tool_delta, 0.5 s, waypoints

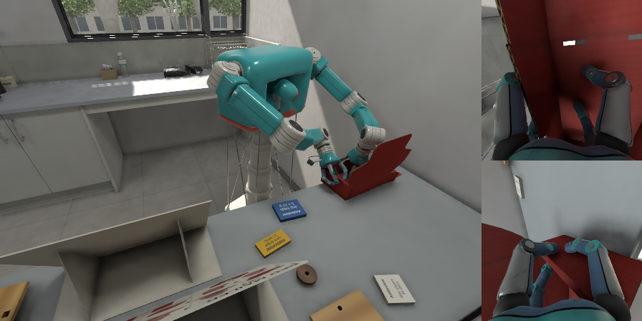R 399 578 684, 27 59 -76, 55 56 62, 15, tips 0 -15 119, 15 0 119, 0 13 118, -15 0 120. L 505 609 808, -5 97 24, 91 15 -40, 81, tips 0 48 123, 47 0 123, 0 -46 123, -37 0 122. Base. Camera 630, 0 57 82, 100 0 0

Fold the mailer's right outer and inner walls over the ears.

R487494525494491492500t500499502i497500500m500501502r502500500 L502496514505502501505t500499501i501500500m500497500r492500501 B501500500
